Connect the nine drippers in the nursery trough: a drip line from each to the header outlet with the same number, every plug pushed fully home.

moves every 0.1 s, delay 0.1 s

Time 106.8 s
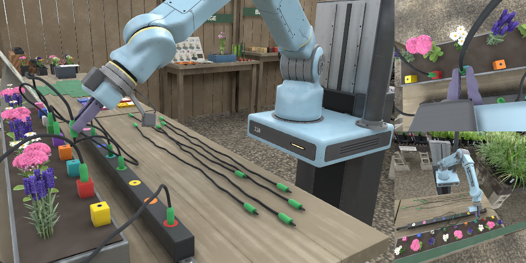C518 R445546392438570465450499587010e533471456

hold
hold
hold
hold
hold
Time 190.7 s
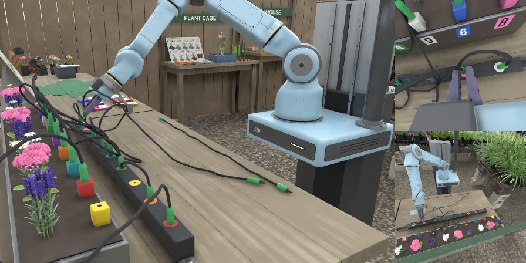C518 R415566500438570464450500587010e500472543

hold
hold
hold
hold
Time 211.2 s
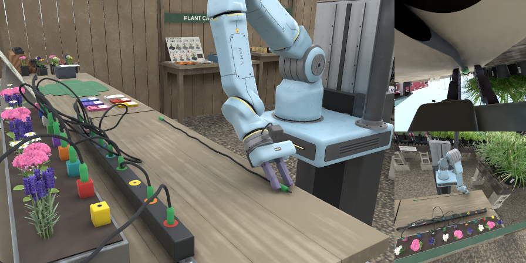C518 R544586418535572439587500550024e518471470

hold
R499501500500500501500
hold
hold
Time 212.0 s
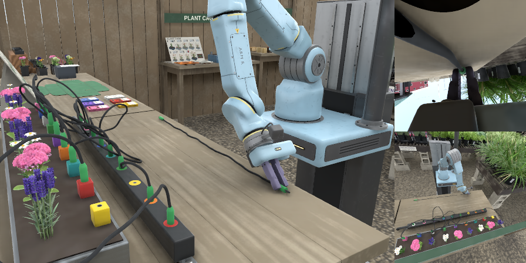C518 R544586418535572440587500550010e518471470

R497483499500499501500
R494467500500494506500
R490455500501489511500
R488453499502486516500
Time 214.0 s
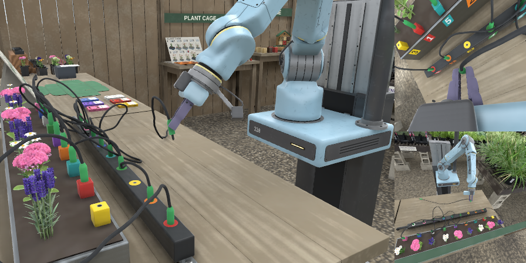C518 R484550411441577477482515597010e568455456

R459535492509488513500
R471536495505493507500
R484530498502497503500
R493519500
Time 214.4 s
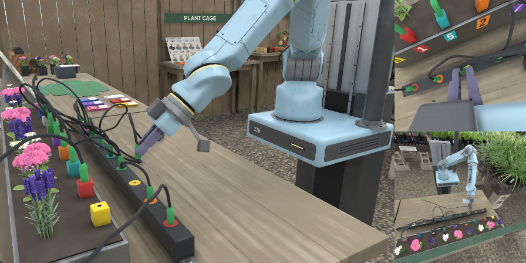C518 R469563408433570475466501594010e560470445

R498508500
hold
hold
hold
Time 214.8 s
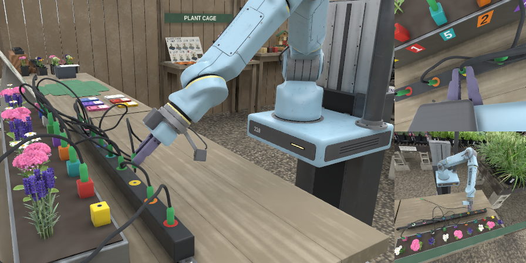C518 R468566407433570475466500594010e558473442

hold
hold
hold
hold
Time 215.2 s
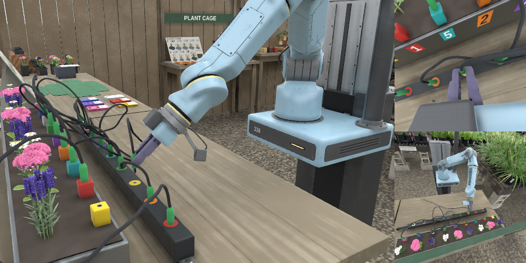C518 R468566408433570475466500594010e558473442

hold
hold
hold
R499506501
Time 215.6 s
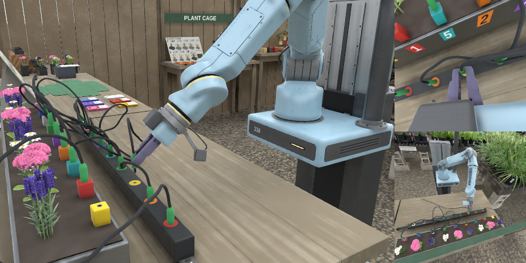C518 R468566408433570475466500594010e558473442

R498511501
R498511501
R499509500
R500510500
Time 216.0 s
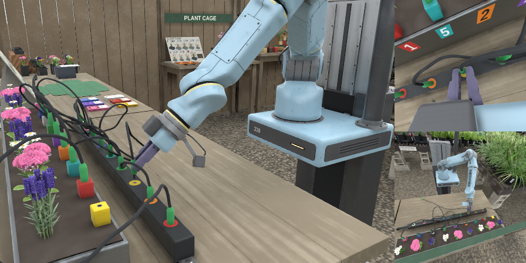C518 R467570408433570475466500594010e556476441

R500511500
R501512500
R501515500501501498500
R501517500
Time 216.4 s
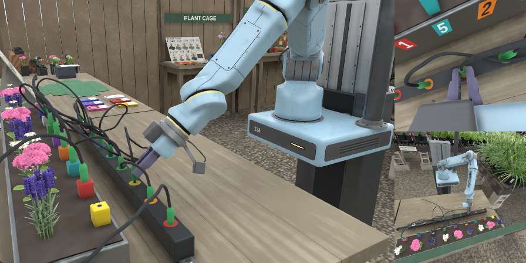C518 R468573408432569475466500594010e556478440

R501517501501500497500
R501519501502500496500
R501520501502500495500
R501520501
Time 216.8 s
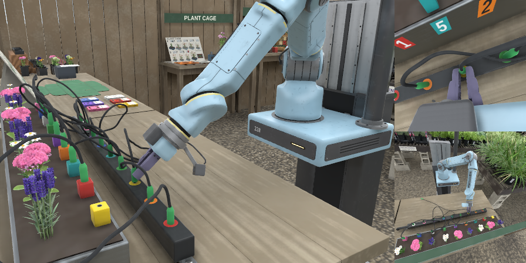C518 R468575408432569475466500594010e556479439

R501516501
R501512501501500497500
R501507501501500498500
R500503501501501499500
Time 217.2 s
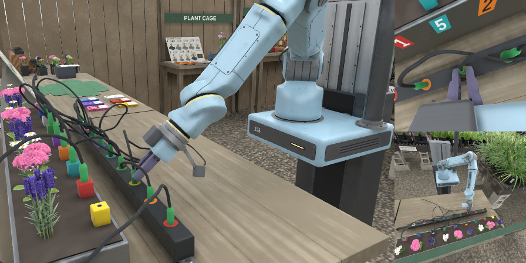C518 R467575408432569475466500594010e555480439

R500499501
R500499501500500500500
hold
hold
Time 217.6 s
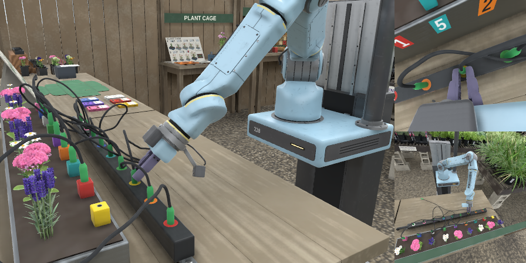C518 R467575408432569475466500594010e556480439

R500499500500501500514
hold
R501499499
R503498499
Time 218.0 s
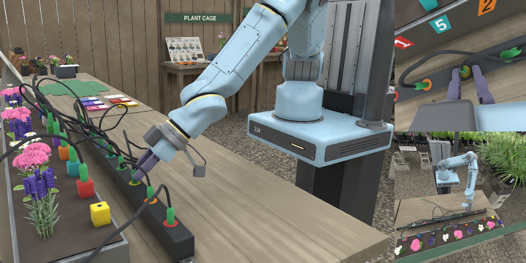C518 R468575408432569476466500594024e556480439

R512489502
R521477507501499499500
R529462510503496497500
R530453513505492495500
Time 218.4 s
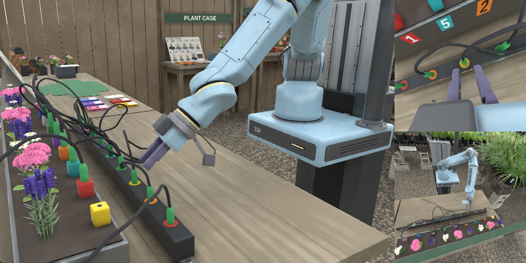C518 R474567409433570476465499594024e561474441

R525453523507489492500
R517460535510487490500
R507476547513486490500
R501490555514485490500e472471555
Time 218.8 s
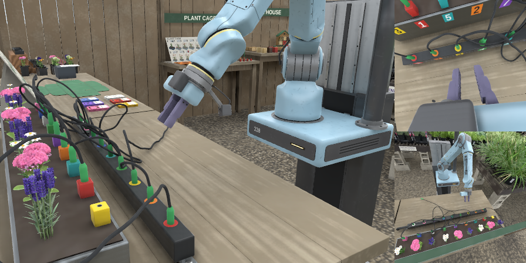C518 R483549421446581475450494586024e561452461

R498499560515485489500e473481548
R498502563518485488500e474486542
R497503564520486487500e478491534
R496505566522485486500e481496526
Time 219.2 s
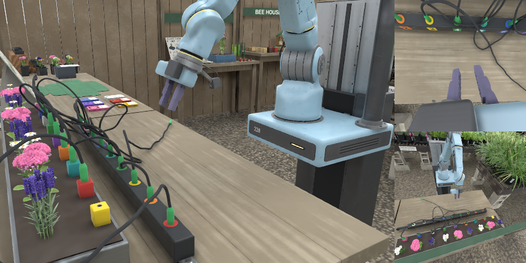C518 R483548447465593487431484571024e550442482

R496505568522485485500
R497504570524485485500
R496504568524486485500
R495504569525486485500
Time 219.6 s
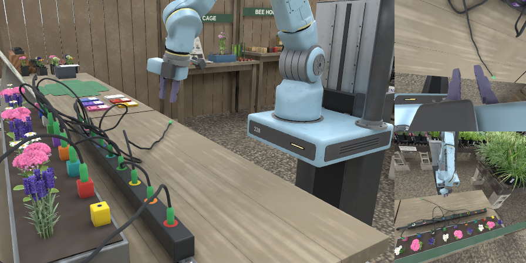C518 R481550477487598514414481547024e543441492

R495505571525485486500
R495506570524485487500
R494512568522485488500
R494523563521485489500
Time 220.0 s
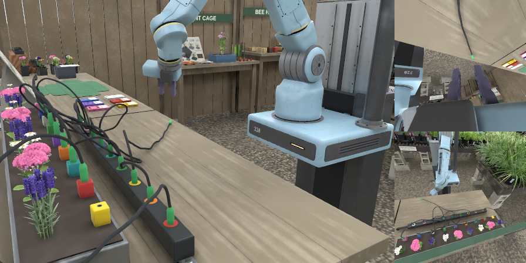C518 R479552507500589546403489521024e535445492

R494534557519486491500
R495545549517487493500
R496545537512490496500
R497538524
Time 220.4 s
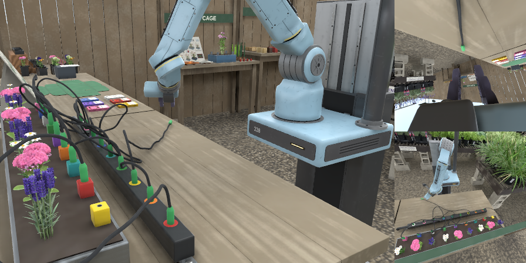C518 R477568531499574568400499500024e521457486

R498524513501499500500
R499511505
hold
hold
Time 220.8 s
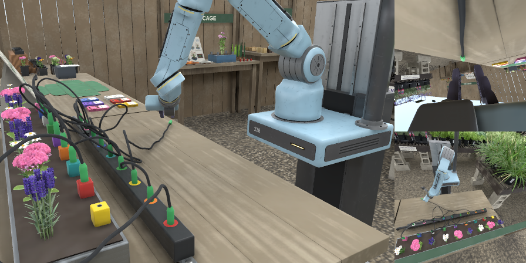C518 R477577536498572569400500497024e513468482

hold
R500503506
R501507513500501500500
R501509518500503500500e490510502
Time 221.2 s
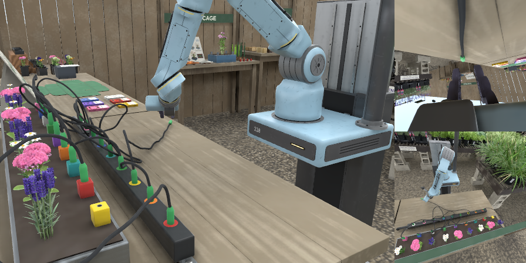C518 R477577537498572569400500497024e512468482

R502510520500504500500
R502514518500503500500
R501516515
R500513508500501500500
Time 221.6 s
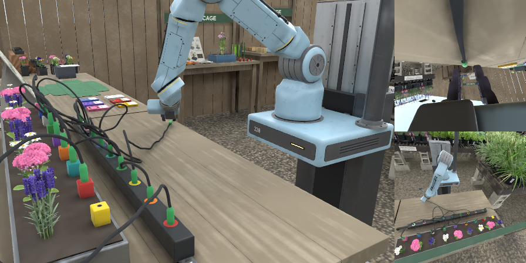C518 R477583545502572569400500502024e507473483

R500509503
R500505501
R500502500
hold
R500502500500500500476
hold
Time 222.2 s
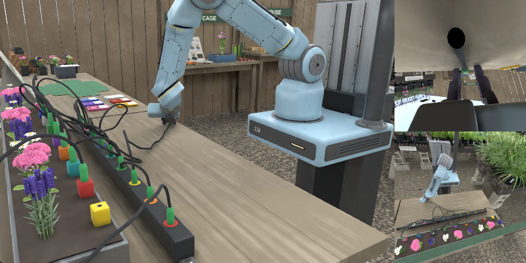C518 R477586547502572570400500503024e504477483

hold
hold
hold
hold
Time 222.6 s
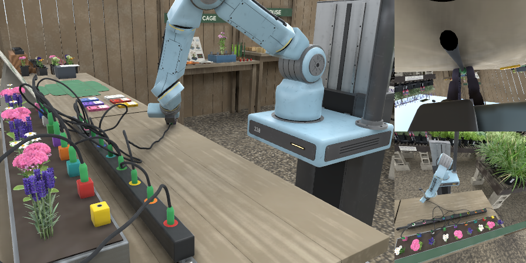C518 R477586547502572570400500503011e504477483

hold
hold
hold
hold
R500494499
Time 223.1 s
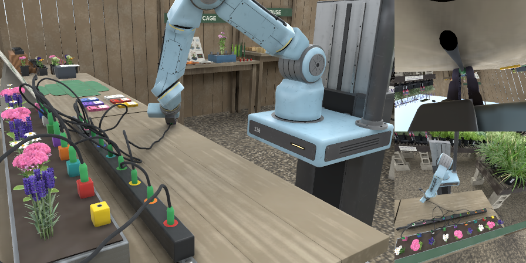C518 R477586547502572570400500503010e504477483

R500482497
R500463491497502500500e522463514
R500447485493504501500e534447525
R501438481490506501500
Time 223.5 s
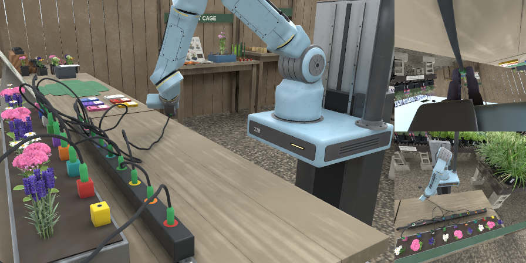C518 R477574544503574567400500505010e509469486

R501437477489507501500
R501440472488508501500
R501444467487509501500
R501452457486510502500
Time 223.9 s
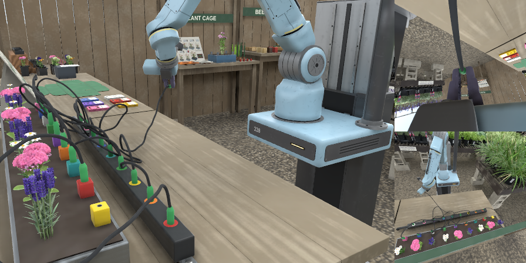C518 R478548533508585553401499515010e528447500

R500463446486510502500
R500477436486509503500
R499489431485510504500
R499497430485511505500
